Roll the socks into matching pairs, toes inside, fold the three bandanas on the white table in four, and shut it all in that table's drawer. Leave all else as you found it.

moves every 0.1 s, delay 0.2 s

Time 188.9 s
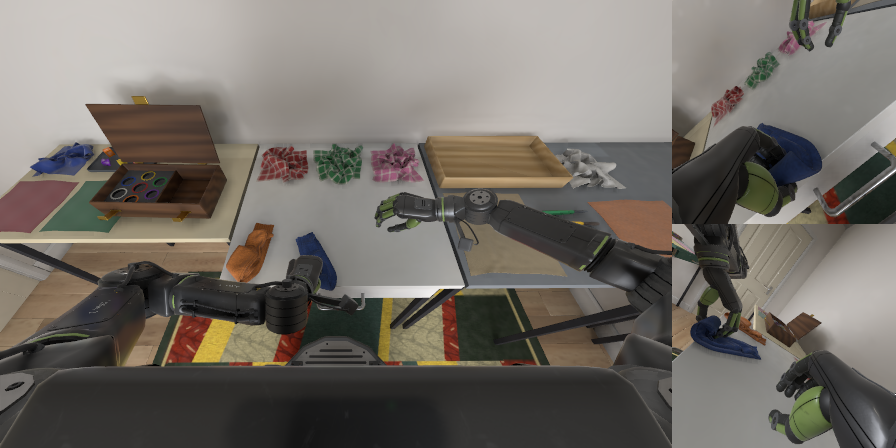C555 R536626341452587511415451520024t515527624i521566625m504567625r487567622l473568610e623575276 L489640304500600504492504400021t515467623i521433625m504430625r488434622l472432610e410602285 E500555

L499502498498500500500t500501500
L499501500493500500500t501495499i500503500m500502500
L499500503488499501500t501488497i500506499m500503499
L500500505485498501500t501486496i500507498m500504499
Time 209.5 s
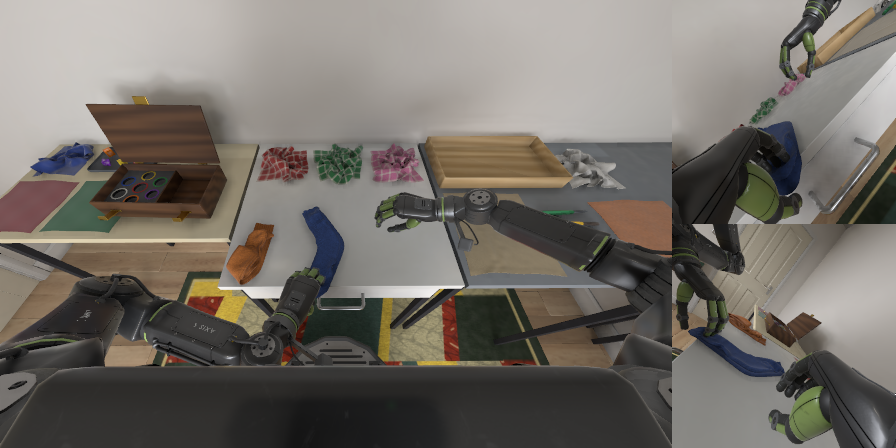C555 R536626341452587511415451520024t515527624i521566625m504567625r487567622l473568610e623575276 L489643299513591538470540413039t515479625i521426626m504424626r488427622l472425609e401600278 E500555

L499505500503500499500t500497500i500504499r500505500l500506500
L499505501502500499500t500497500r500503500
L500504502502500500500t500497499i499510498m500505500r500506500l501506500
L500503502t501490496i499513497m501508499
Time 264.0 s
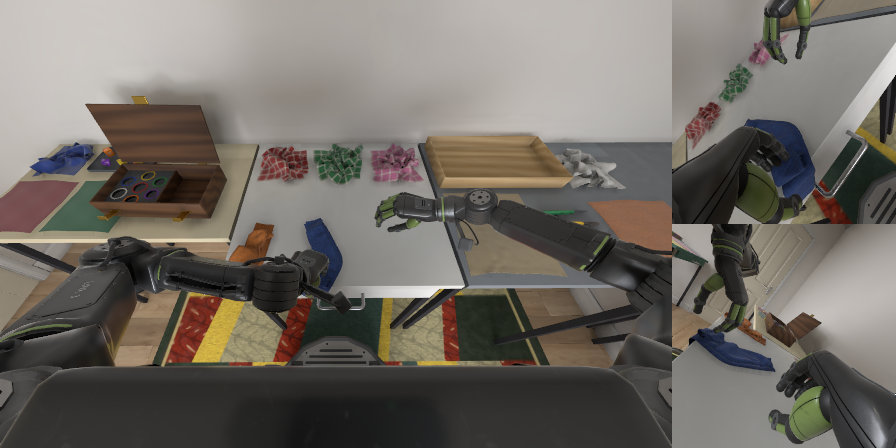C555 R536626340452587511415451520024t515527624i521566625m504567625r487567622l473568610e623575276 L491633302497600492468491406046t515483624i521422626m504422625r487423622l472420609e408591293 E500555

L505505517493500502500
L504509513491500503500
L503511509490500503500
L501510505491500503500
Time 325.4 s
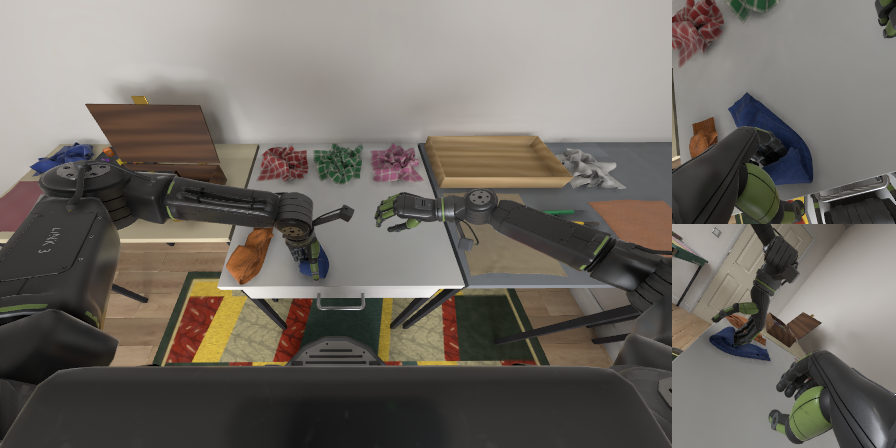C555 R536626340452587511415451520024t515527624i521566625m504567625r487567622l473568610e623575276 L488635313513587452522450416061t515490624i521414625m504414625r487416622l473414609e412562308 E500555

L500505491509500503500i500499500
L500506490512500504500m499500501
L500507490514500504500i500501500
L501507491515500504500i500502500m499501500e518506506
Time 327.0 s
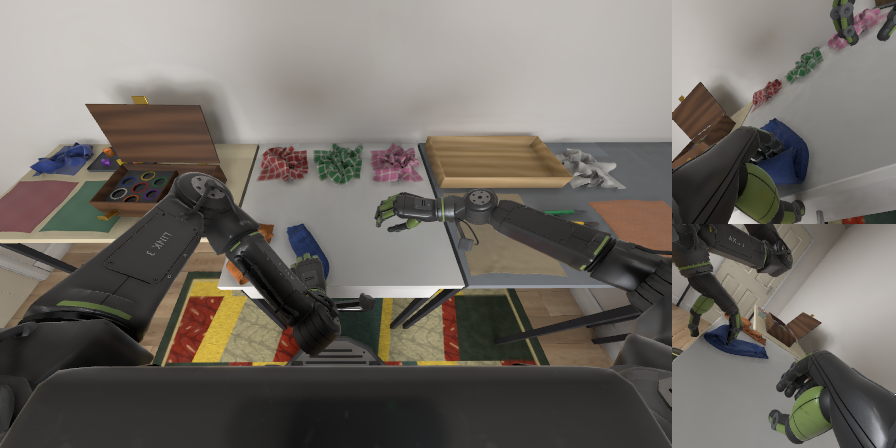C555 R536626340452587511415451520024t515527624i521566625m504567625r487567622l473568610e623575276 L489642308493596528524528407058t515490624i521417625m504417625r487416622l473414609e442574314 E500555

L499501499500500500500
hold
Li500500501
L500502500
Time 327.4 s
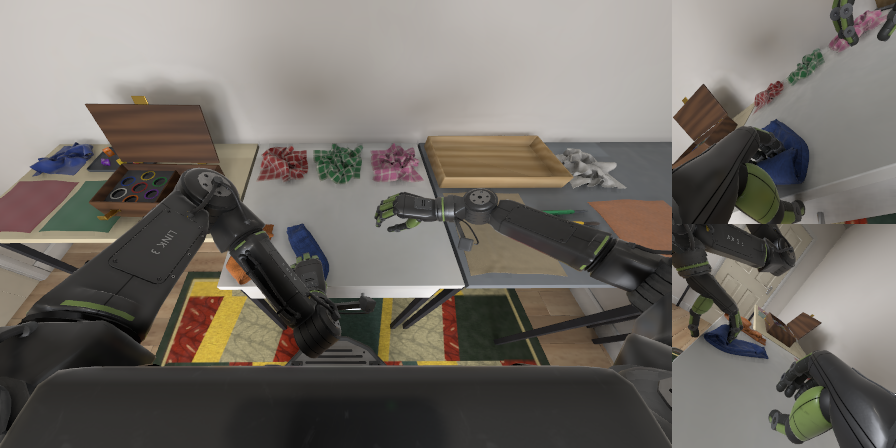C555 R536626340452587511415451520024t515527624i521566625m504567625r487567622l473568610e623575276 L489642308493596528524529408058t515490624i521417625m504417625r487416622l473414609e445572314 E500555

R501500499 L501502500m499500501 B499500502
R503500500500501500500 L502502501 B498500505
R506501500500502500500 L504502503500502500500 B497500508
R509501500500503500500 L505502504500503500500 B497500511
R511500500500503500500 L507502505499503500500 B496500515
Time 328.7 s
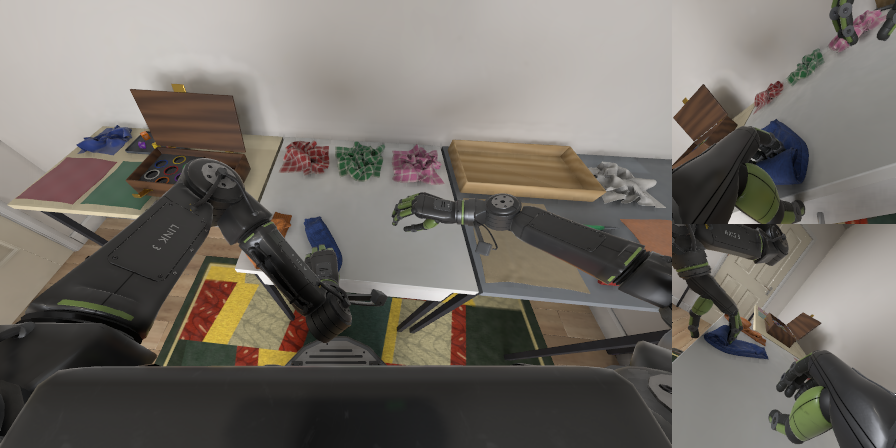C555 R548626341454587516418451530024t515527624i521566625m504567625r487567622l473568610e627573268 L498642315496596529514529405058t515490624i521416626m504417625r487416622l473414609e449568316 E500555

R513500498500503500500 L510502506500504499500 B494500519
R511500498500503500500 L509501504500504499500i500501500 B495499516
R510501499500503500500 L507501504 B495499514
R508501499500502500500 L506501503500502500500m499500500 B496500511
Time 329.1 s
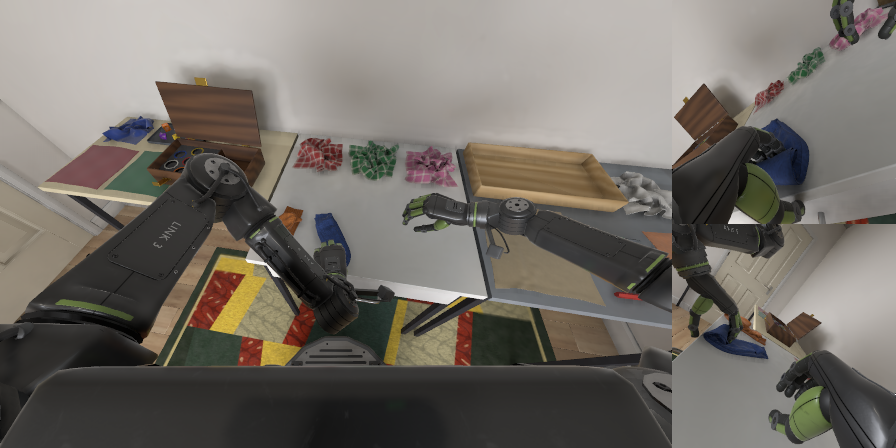C555 R555626341455587519420451535024t515527624i521566625m504567625r487567622l473568610e629571264 L503642318497596529508529405058t515490624i521417625m504416625r487416622l473414609e451566316 E500555

R505500499 L504501501 B497500508
L501501501
R500501499500501500500
R500501499 Li500500501
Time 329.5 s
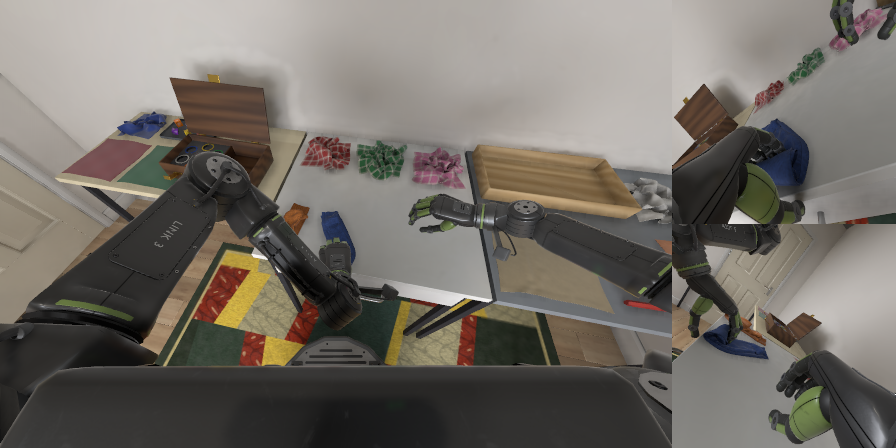C555 R558626341455587520421451537024t515527624i521566625m504567625r487567622l473568610e630570262 L506642320498596529505529405058t515490624i521417625m504416625r487416622l473414609e452565316 E500555

Lm500501500
hold
hold
Lm501500500e495505499
Le484519496
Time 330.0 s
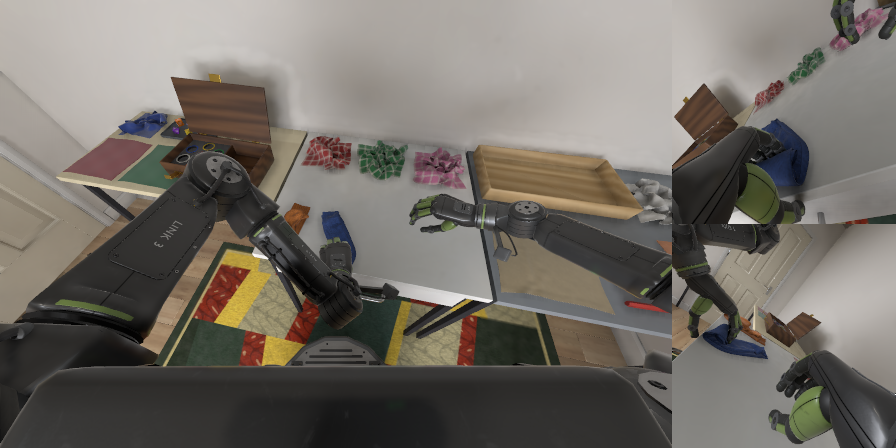C555 R559626341455587521421451538024t515527624i521566625m504567625r487567622l473568610e630570262 L506642320498596529505529405058t515490624i521417626m503417625r487416622l473414609e452565316 E500555

L499501499e476531492
Li500500499e475535489
Le477535486
Li500499499e479534483
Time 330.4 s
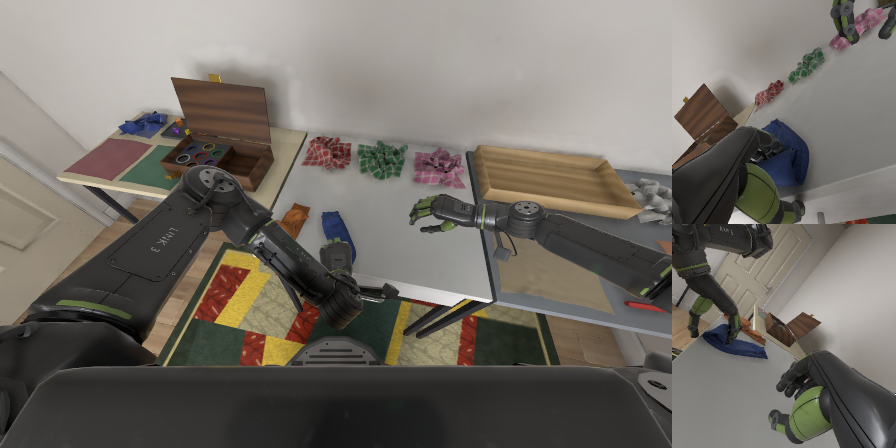C555 R559626341455587520421451538024t515527624i521566625m504567625r487567622l473568610e630570262 L506642320498596529505529404058t515490624i521417626m504417625r487416622l473414609e446573314 E500555

Le481534481
Le484533479
Li500500501e487529479
L499501500
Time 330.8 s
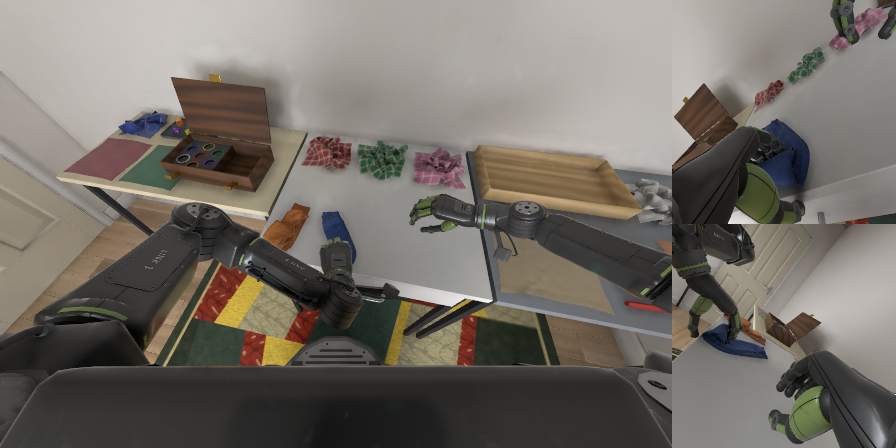C555 R559626341456587521421451538024t515527624i521566625m504567625r487567622l473568610e631570262 L506642320498596529505529404058t515490624i521416625m504417625r487416622l473414609e437588307 E500555

Lm500500501
hold
hold
Lm499500500
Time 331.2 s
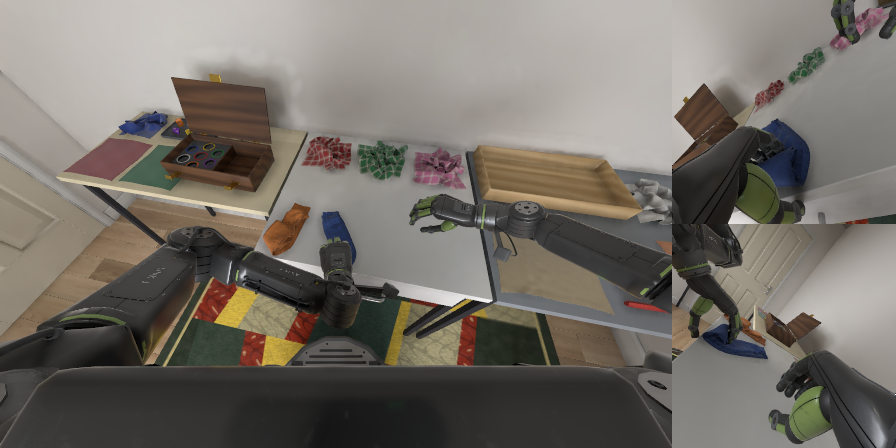C555 R559626341455587521421451538024t515527624i521566625m504567625r487567622l473568610e630570262 L506642320498596529505529404058t515490624i521416626m504417626r487416622l473414609e434595302 E500555

L499502498501501500500t500488500i500511500m500512500r500512500l500512500
L500503498502501500500
L500503497502502500500t500489500i500511500m500513500r500512500l500511500
L499503497503503500500t500500499i500510500m500506500l500506500
L498504497503503500500t501495499i500504499m500502499r500505500l500504500
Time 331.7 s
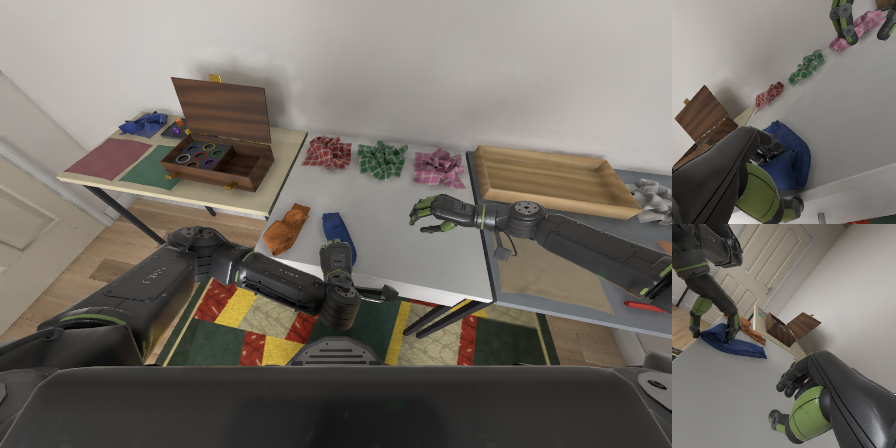C555 R559626341455587520421451538024t515527624i521566625m504567625r487567622l473568610e630570262 L506642320498595531504531405047t515486625i521423626m504423626r487425622l472424609e434595302 E500555

L498504495503503500500t501487498i500507498m500504499r500505500l500504500
L498504494504504500500t501480496i500509497m500505498l500503500
L498503494504504499500t501482497m500505499
L498503495504503499500t501484497i500508499m500504500r500502499l500502500
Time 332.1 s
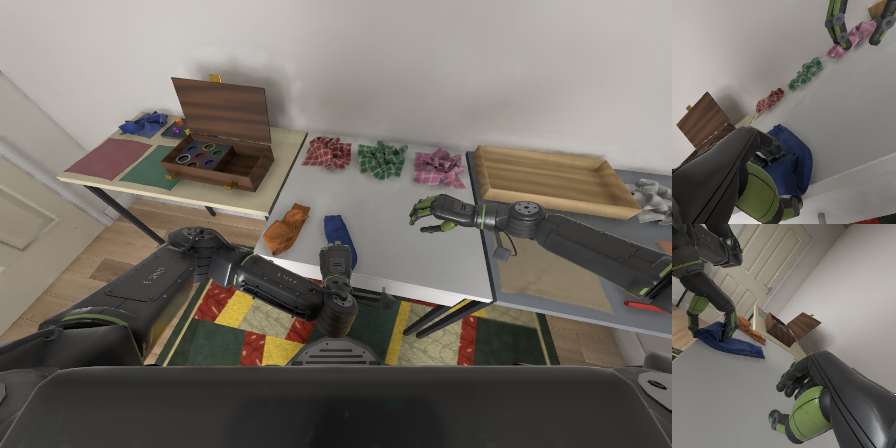C555 R559626341455587520421451538024t515527624i521566625m504567625r487567622l473568610e630570262 L506642319500593536500536407038t515482624i521429625m504428625r487432622l472430609e434596302 E500555

L498503496505503500500t501490498m500503500r500503500l500503500
L498503496506503500500t501496500i500502501m500502501r500503500l500503500
L498503496506503499500t500498500i500502500r500504500l500504500e498505496
L498503496506502499500t500498500i500502500m500502501e497508493
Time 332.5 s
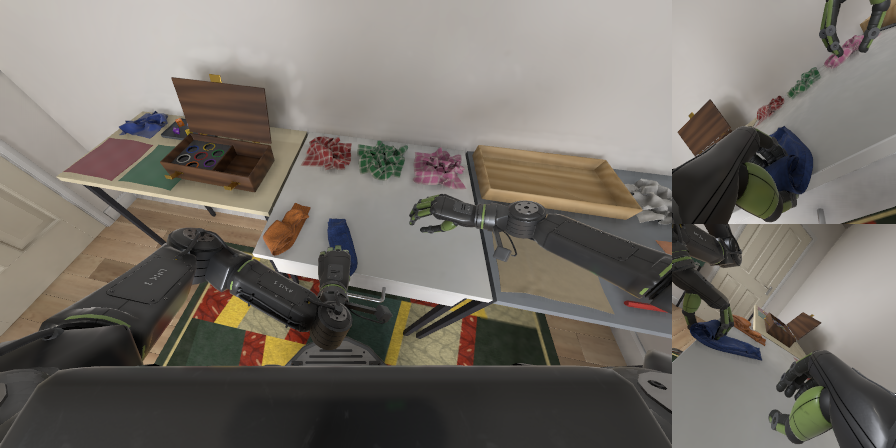C555 R559626341455587521421451538024t515527624i521566625m504567625r487567622l473568610e630570262 L506642317502590543495543410023t515472623i521435625m504433624r487435622l472433610e433596301 E500555

L498502495505501500500t500497500i500504499m500503500r500503500l500503500e497509493
L498501496501501500500r500503500e497505495
L498500498495500500500t500496499i500504499m500502499r500503500l500502500e495499500
L499499500489500501500t500495499i499505499m500503499r500503500l500502500
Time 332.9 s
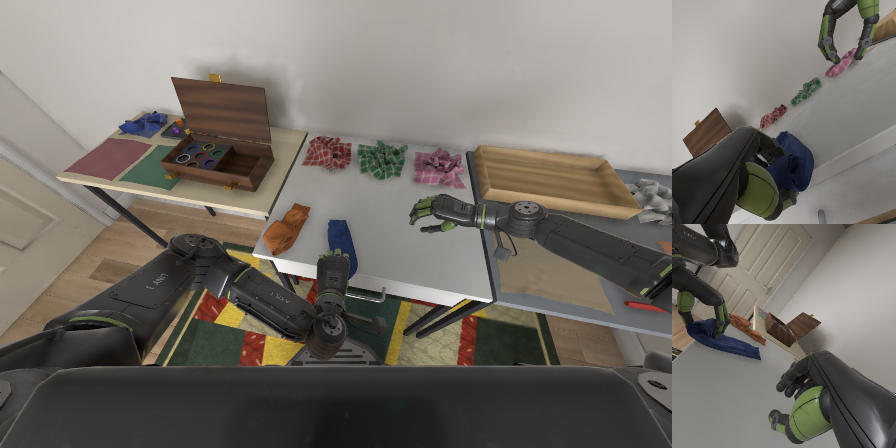C555 R559626341455587520421451538024t515527624i521566625m504567625r487567622l473568610e631570262 L506642315504586550493551414020t515470623i521436625m504435625r487438622l472437610e432599299 E500555

L499499502485500502500t500495499m500503500
L499499502484500502500t500499500i500502500m500501501
L499498501483500501500t500501501m500501501r500502500l500502500
L499499502483500501500i500502500
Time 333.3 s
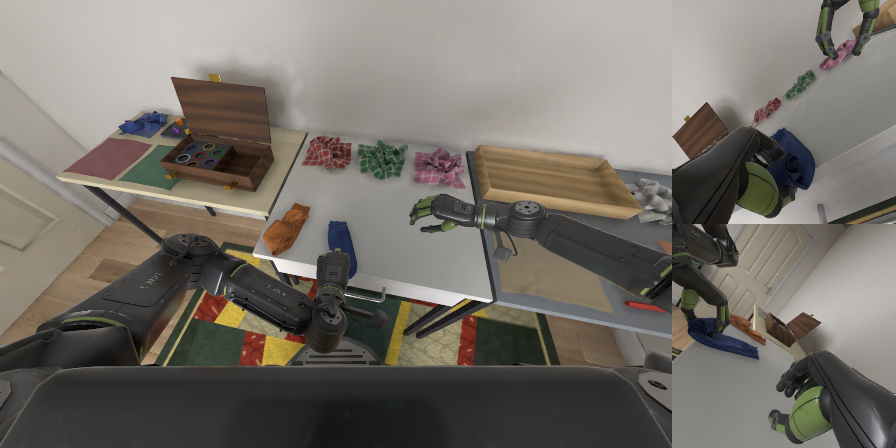C555 R559626341456587521421451538024t515527624i521566625m504567625r487567622l473568610e630570262 L506641315503592538492538408012t516466623i521440624m504438624r487441622l472439609e430597299 E500555

L499499502484500501500i500502500r500502499l501502500e497490506
L499499501488500501500m500501500r500502499l501502500
L500500500493500501500m500501500
Lt500501500r500502500
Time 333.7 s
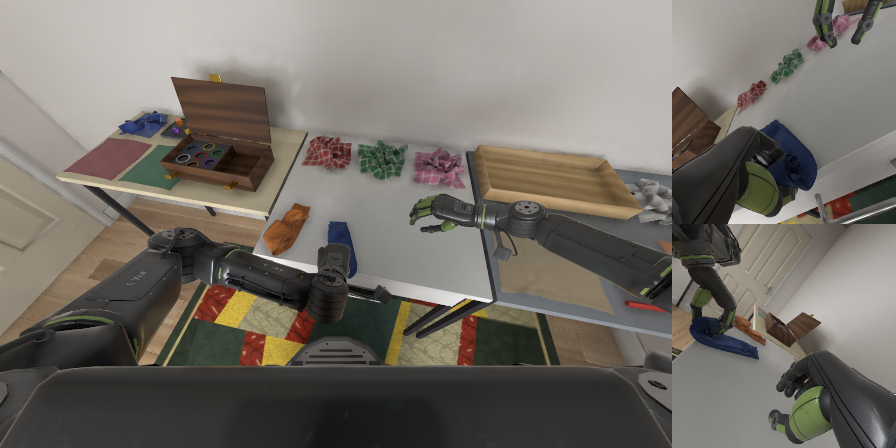C555 R559626341456587521421451538024t515527624i521566625m504567625r487567622l473568610e631570262 L506640315502599515491515401013t515467624i521440625m504439625r487443622l472441610e427594301 E500555

Ll500501500
hold
L499501500497499500500t500497499i500502500m500501500
L499501501491498500500t500495499i500503500
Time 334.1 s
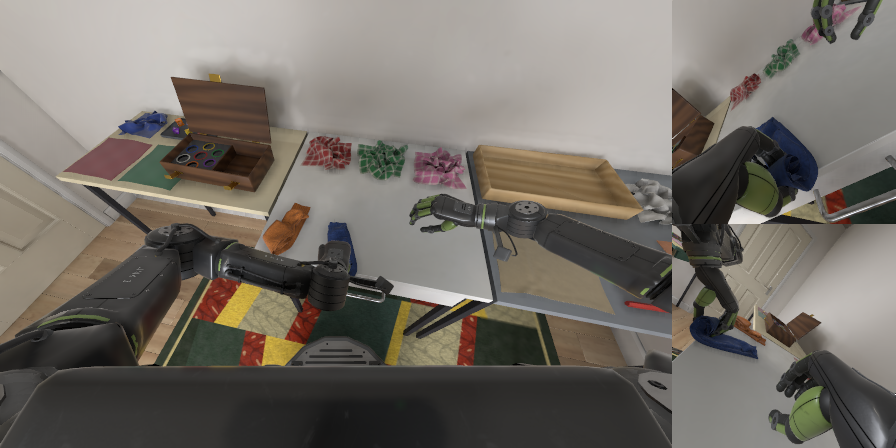C555 R559626341455587521421451538024t515527624i521566625m504567625r487567622l473568610e631570262 L506640315501600509491509401012t515468624i521441625m504440624r487445622l473443610e427593301 E500555

L499500503486497501500t500495499m500501500
L499500503484497501500t500495499i500503499m500501500
L500500503483497501500t500494499i500504499m500502500r500501500l500501500
L500500503483497501500t500497499i500502499r500502500
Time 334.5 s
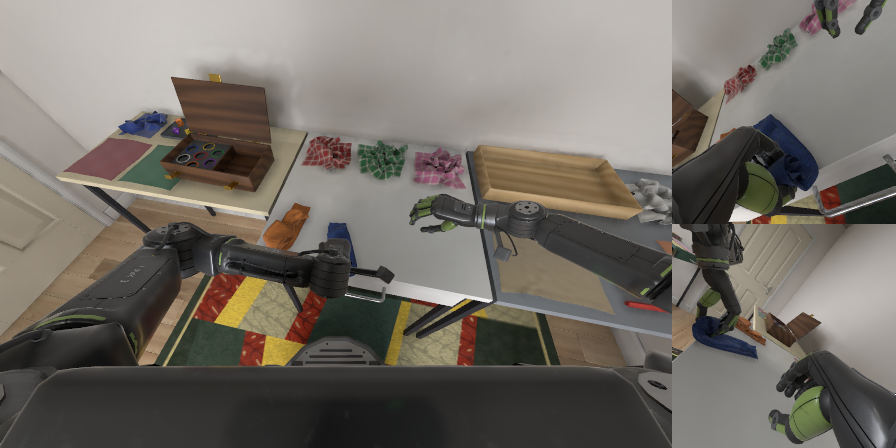C555 R559626341456587521421451538024t515527624i521566625m504567625r487567622l473568610e631570262 L506639316500600497494497400008t516465623i521443625m504441624r487445622l473443610e427593302 E500555

L500499504484498500500t500498500e503493505
L499499504484498500500t500499500i500501500l500502500
L499499505484497500500t500499500
L499500506484497500500t500499500r500501500
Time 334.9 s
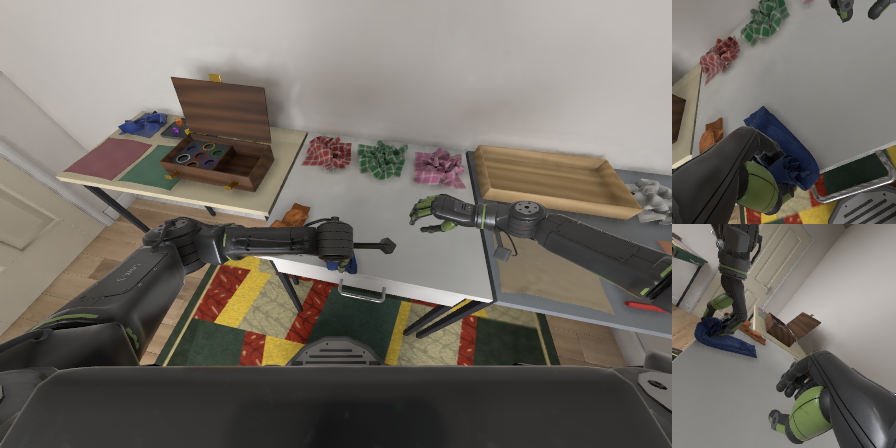C555 R559626341456587521421451538024t515527624i521566625m504567625r487567622l473568610e631570262 L506639316499596472498472404006t515464623i521444624m504443624r487446622l473444610e428591303 E500555

L499499506485497499500
L499499506486497499500r500501500
L499499506486497499500r500501500
L499499506486497499500m500500501
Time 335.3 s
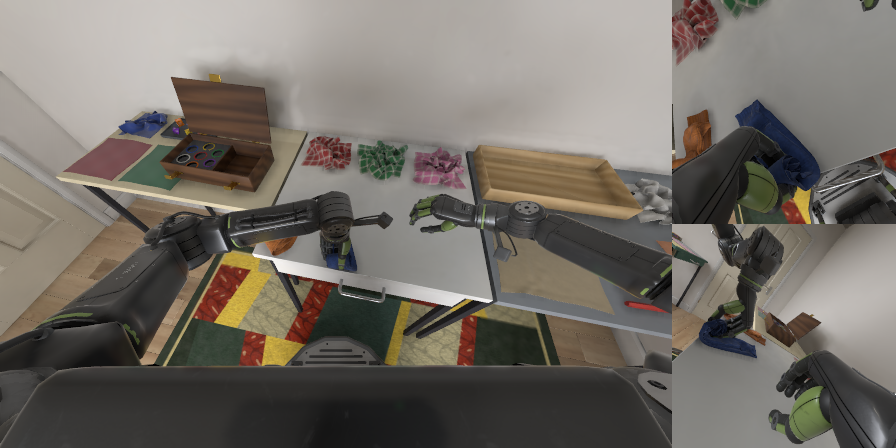C555 R559626341455587521421451538024t515527624i521566625m504567625r487567622l473568610e630570262 L506638318501587450502450413007t515465624i521444625m504443624r487447622l472446610e430590304 E500555

L499499505488497500500t500499500
L499500505490498500500t500500501
L499500504492498499500r500501500l500501500
L499500502494497499500t500499500m500501500r500502500
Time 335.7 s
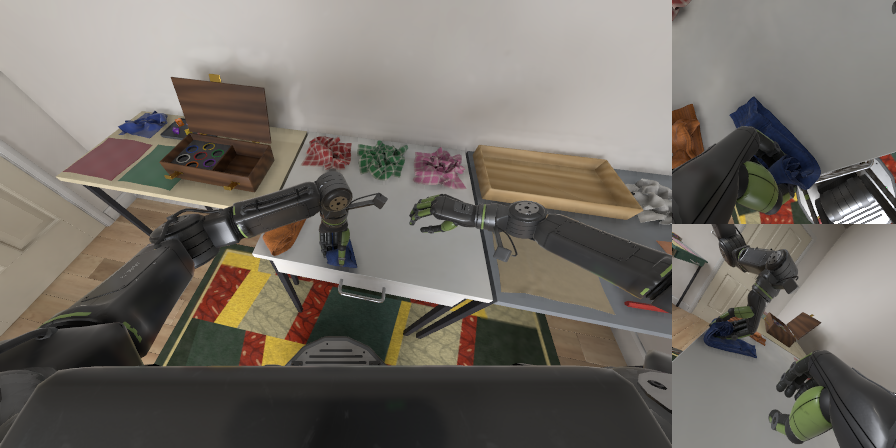C555 R559626341456587520421451538024t515527624i521566625m504567625r487567622l473568610e631570262 L506637320505574433505433426007t515466624i521444625m504443625r487448622l473446610e433590305 E500555

L499500500496497500500i500501500l500502500
hold
Lm500501500
Li500501500
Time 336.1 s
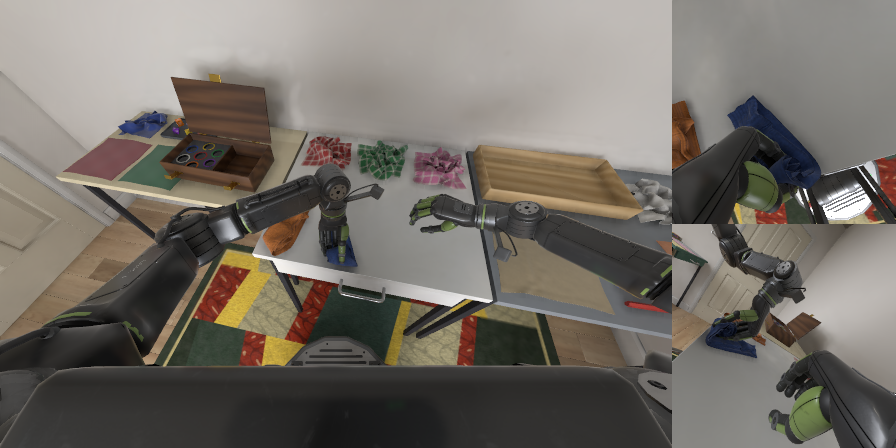C555 R559626341456587520421451538024t515527624i521566625m504567625r487567622l473568610e631570261 L506636321508567427507426433007t515466625i521444625m504444625r487449622l472447610e434590305 E500555

hold
L499501500500500499500t500501500i500499501m500498500r500498500l499498500
L499500500498500499500t500507500i500491501m500491501r500488501l498490501
L498499501t500514500i500484500m500485500r499477501l500482501e501495504
L499498503t500515500i500482500m500482500r500475500l501478500e500491506
L498498505i500487499m500485499r501485499l501486499e500490506
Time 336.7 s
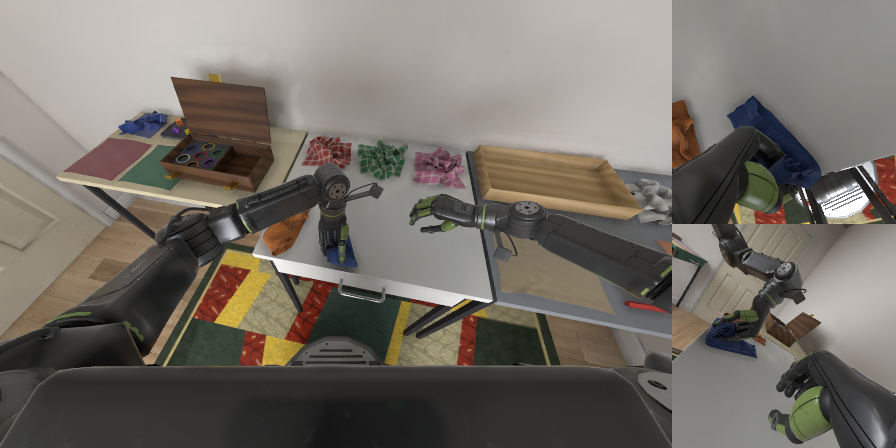C555 R559626341456587520421451538024t515527624i521566625m504567625r487567622l473568610e631570262 L506636321508566426507425434011t515468625i521442626m504442625r487446622l471445610e434590305 E500555

L498499506501500500500m500485500l501492499e500490505
L498500507503500500500i500496500m500487500l500495499e500492504
L498500508504500500500m499488501e500493504
L498500507505500501500m499490501
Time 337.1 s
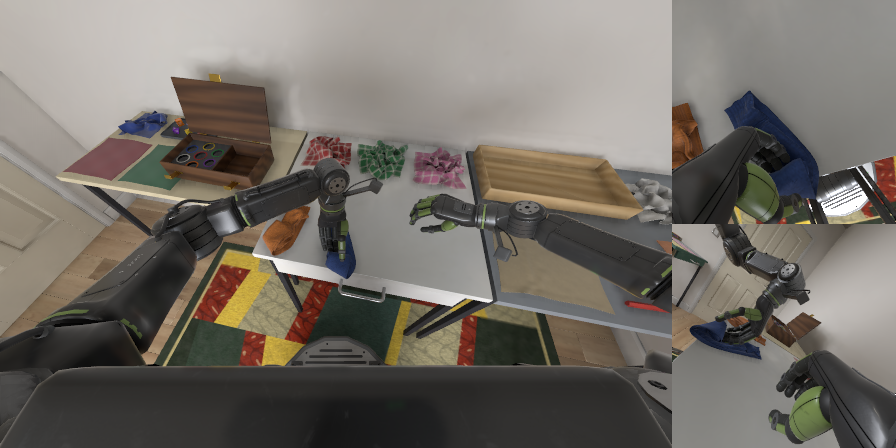C555 R559626341456587521421451538024t515527624i521566625m504567625r487567622l473568610e631570262 L506635323508566426507425434041t515483625i521425625m504428624r487423622l472425610e434586308 E500555

L498500507506500501500
L498500506507500500500i500501500m500494501
L498500505508500500500
L498500503509500501500m500499501
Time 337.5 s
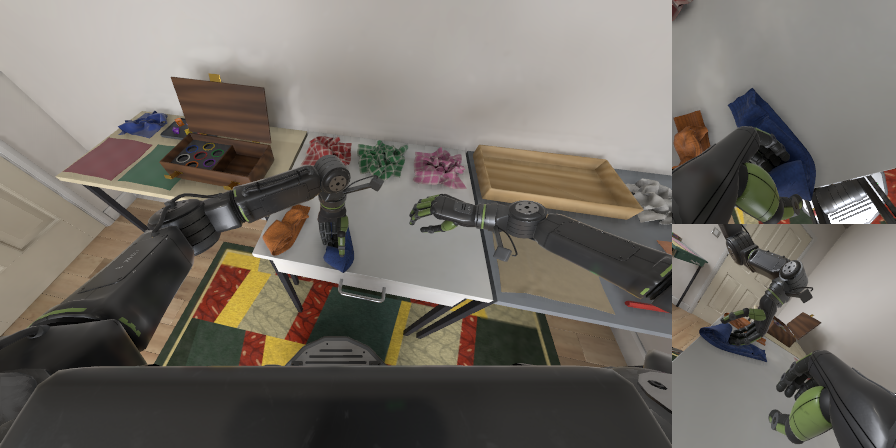C555 R559626341455587520421451538024t515527624i521566625m504567625r487567622l473568610e631570262 L505634327507572431507430429047t515483625i521423626m504419625r488423622l472421609e434584309 E500555

L499500501511500501500m500500501
L499500500511500501500m500502501
L499500499510500501500m500504500
L499500499507500501500m500505500
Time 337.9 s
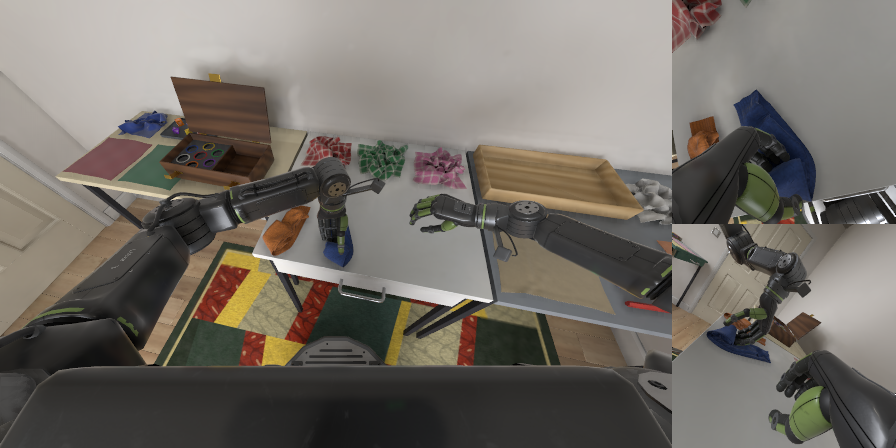C555 R559626341455587520421451538024t515527624i521566625m504567625r487567622l473568610e631570261 L505634329507581441508441420048t515483625i521423626m504417626r488423622l472421609e431583308 E500555

L499501499504500500500m500504499
hold
hold
hold
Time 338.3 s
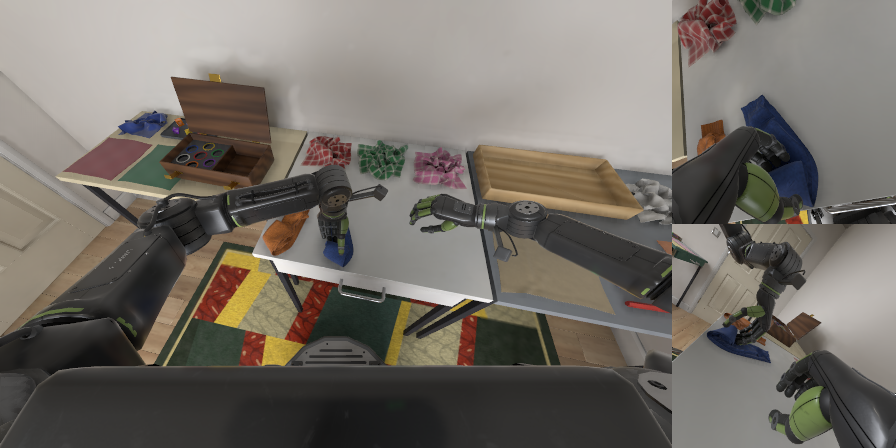C555 R559626341455587521421451538024t515527624i521566625m504567625r487567622l473568610e631570262 L505634330506587451509450414046t515483625i521423626m504422626r488423622l472421609e430583308 E500555

L499496498505502501500
L499491497511505502500
L498489496514507501500
L496489494514508500500
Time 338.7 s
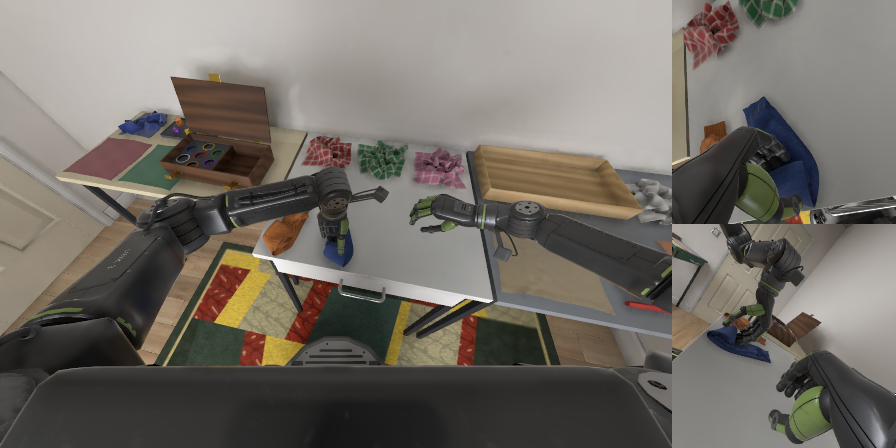C555 R559626341455587520421451538024t515527624i521566625m504567625r487567622l473568610e631570261 L505633329504589455507455411045t515483625i521423626m504423625r488423622l472421609e430583308 E500555

L495491492513509500500
L494493491513510500500
L494497487514510499500
L494500485513509498500
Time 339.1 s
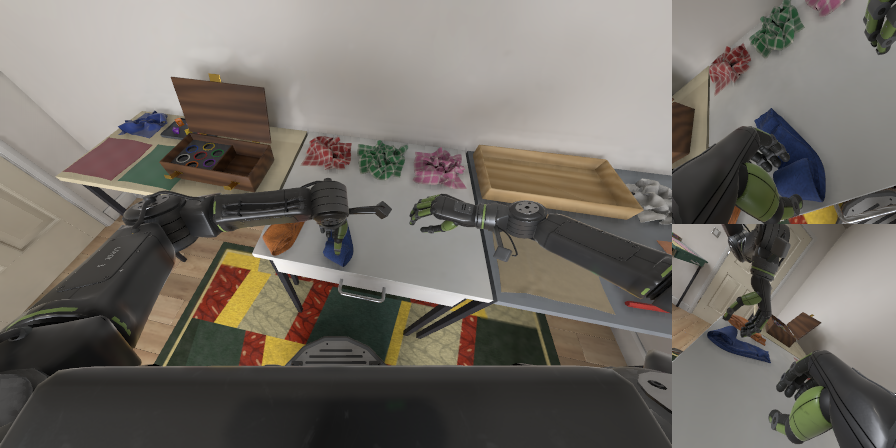C555 R559626341455587520421451538024t515527624i521566625m504567625r487567622l473568610e631570262 L503629328499597474496474404045t515483625i521423626m504423625r488423622l472421609e426580308 E500555

L496502489508506499500
hold
hold
hold
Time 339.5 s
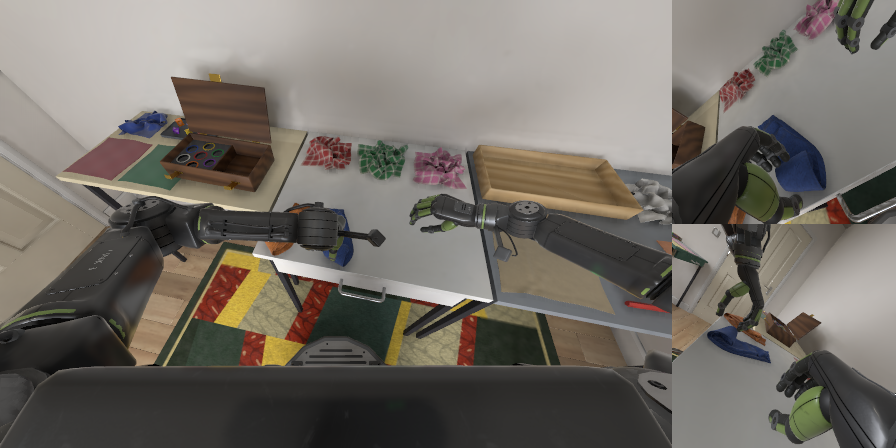C555 R559626341456587521421451538024t515527624i521566625m504567625r487567622l473568610e631570262 L502628324498599490485489402045t515483625i521423626m504423625r488423622l472421609e421581306 E500555

L501504496502501499500e501498501
L502507493504502499500
L501511493505502499500
L499514494505502499500
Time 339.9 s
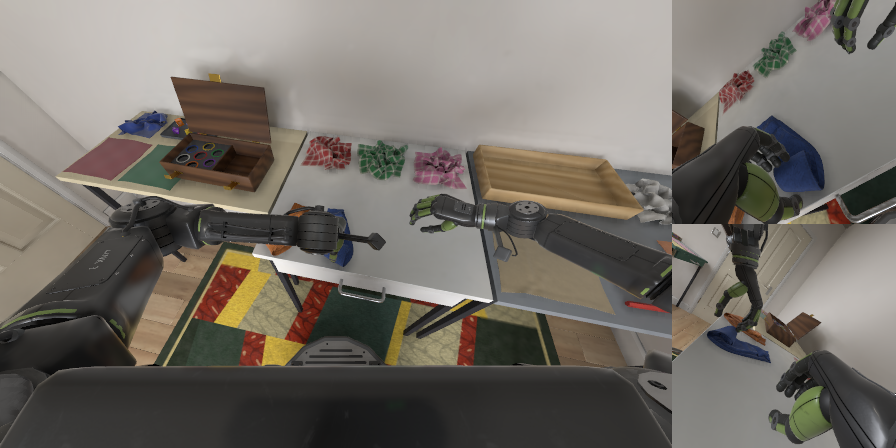C555 R559626341455587520421451538024t515527624i521566625m504567625r487567622l473568610e631570262 L502629323499600491484491402045t515483625i521423626m504423625r488423622l472421609e421581306 E500555

L497514495506502499500
L498514496506502498500
L499513497506501498500
L499511498505501499500
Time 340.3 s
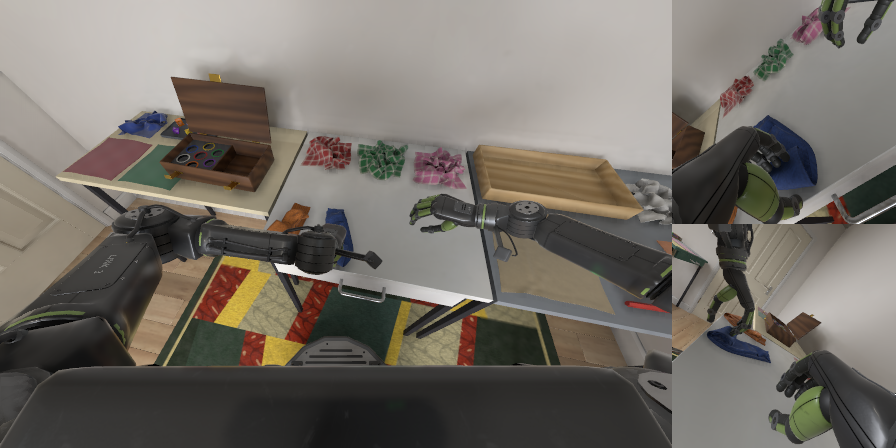C555 R559626341455587520421451538024t515527624i521566625m504567625r487567622l473568610e631570262 L502634321500600500480499402045t515483625i521423626m504423625r488423622l472421609e420584304 E500555

L499508498503500499500
L499506499502500499500
L499505499501500500500i500499500
Lm500500501
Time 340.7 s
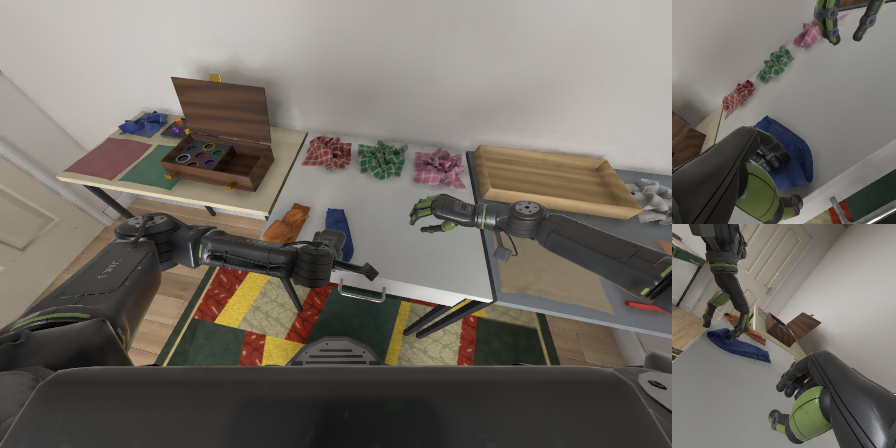C555 R559626341455587521421451538024t515527624i521566625m504567625r487567622l473568610e631570262 L502638321502600506480506402045t515483625i521424626m504423625r488423622l472421609e419587302 E500555

hold
hold
L497506495506500499500
L496509492512500498500m501499501
L495510489515500497500e498511492
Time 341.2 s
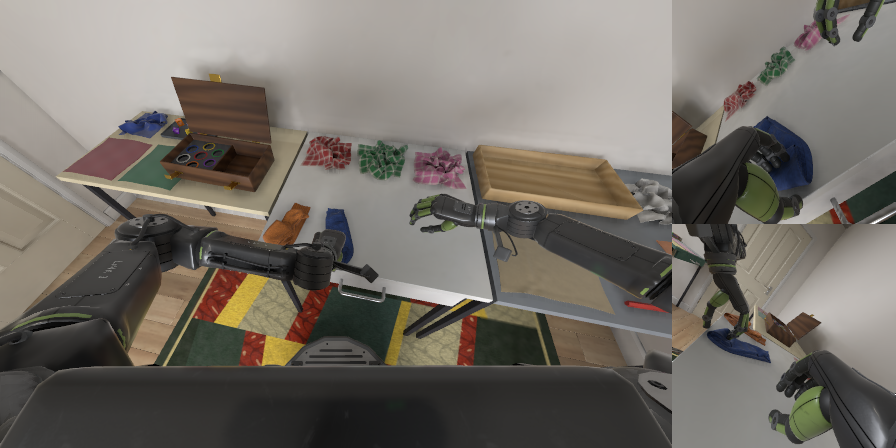C555 R559626341455587520421451538024t515527624i521566625m504567625r487567622l473568610e631570262 L502638322502600507480508402044t515483625i521424625m504424625r488423622l472421609e419587302 E500555

L495510488514500497500i499500500
L497508490509500498500
hold
Li500502500m500504500
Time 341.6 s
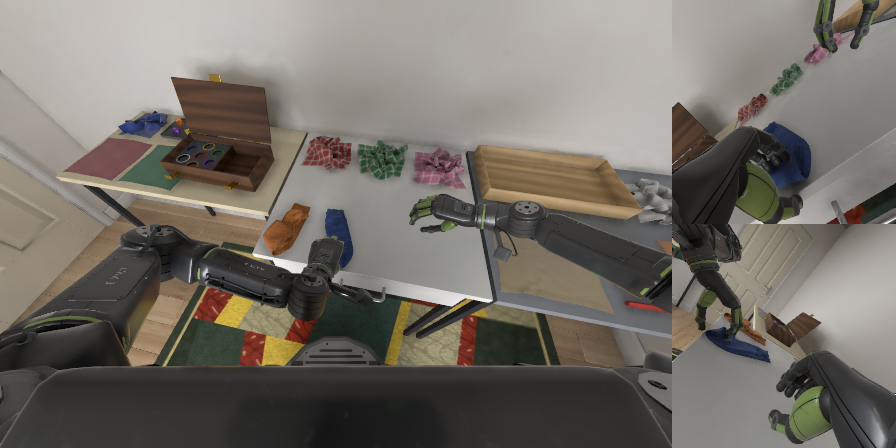C555 R559626341455587521421451538024t515527624i521566625m504567625r487567622l473568610e631570262 L501640319506596528480529406047t515483625i521421626m505421626r488423622l472421609e418592299 E500555

Li500503500
Lm499505500
L498505497501500500500t500495500i500505500m500507500r500506500l501506500
L497507494507500499500i500506500m500502500
L497508491511500498500t500495500m500500499r500506500
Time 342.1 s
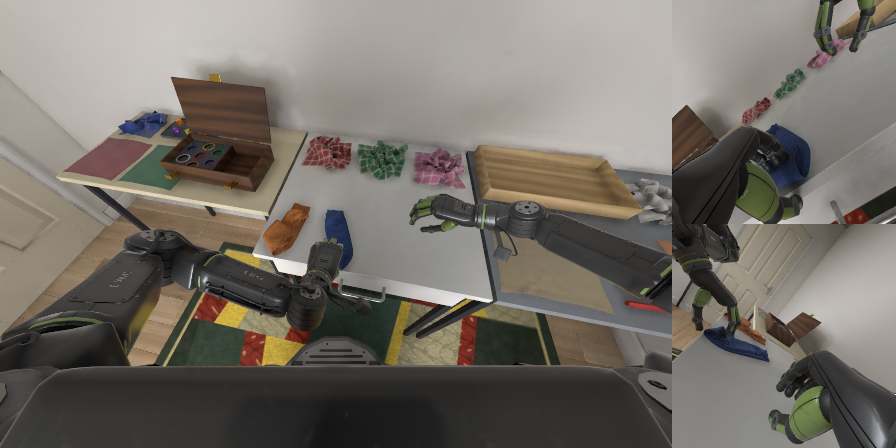C555 R559626341455587520421451538024t515527624i521566625m504567625r487567622l473568610e631570262 L501640318507595532481533407047t515483625i521422626m504421626r488423622l472421609e419593298 E500555

L497508491511500497500t500495500i500506500m500500499r500506500l500505500
L497507492510500497500t500496500i500507500r500506499l500505500
L497505494509500498500t500495500m500501500r500506499l500505500e503505497
L497505494508500499500t500495500i500508499m500500501r500506499l500505500e503506496
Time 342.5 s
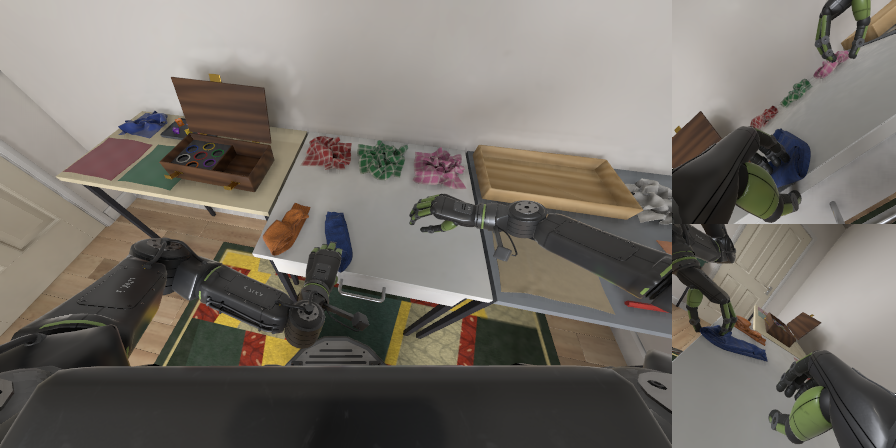C555 R559626341455587521421451538024t515527624i521566625m504567625r487567622l473568610e631570262 L501641316510589545482546413040t515478625i521424626m504421625r488429622l473428609e419597295 E500555

L498504494508500498500t500495500i500503499m500500501r500505500l500505500e501509492
L498503494507500498500t500495500m500499500r500505500l500505500e499510490
L498502496504500499500t500495500m500500499r500505500l500505500e498507491
L498501499500499501500t500496500r500505500l500505500e498503495
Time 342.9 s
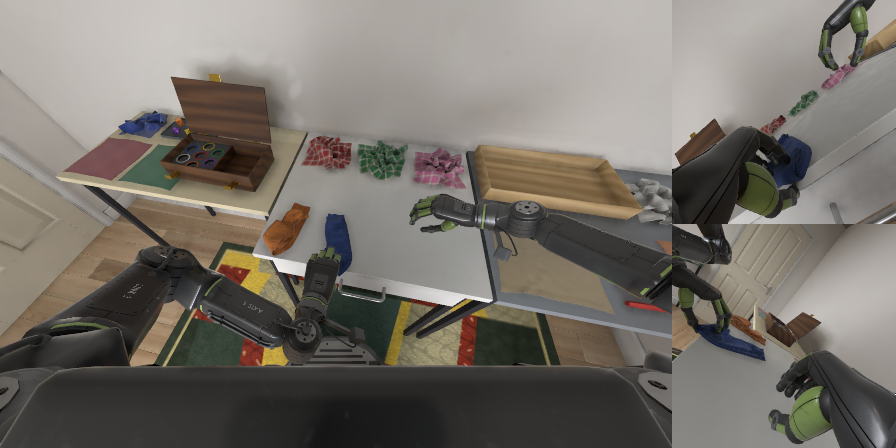C555 R559626341455587520421451538024t515527624i521566625m504567625r487567622l473568610e631570262 L501641315513581557483558420032t515472625i521428626m504422626r487436621l473434609e419600292 E500555

L499499501495499502500t500495500r500505500l500504500
L500498502490500502500t500495500r500504500
L500497503487500502500t500499500r500495500l500494500
L499497502485500503500t500493497i500505499m500502500r500490499l500488500
